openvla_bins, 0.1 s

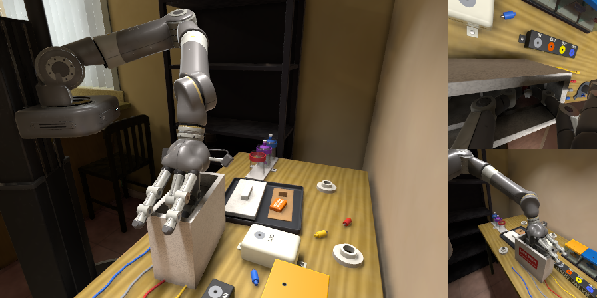R -93 153 579, -10 100 -1, -28 -4 -96, 17, tips 0 -12 176, 30 125 157, 0 28 178, -30 124 157. Base. Camera 478, -1 -94 -35

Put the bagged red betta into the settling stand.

128 128 128 128 128 128 0 128 130 127 128 126 130 128 124 127 128 124 131 128 128 128
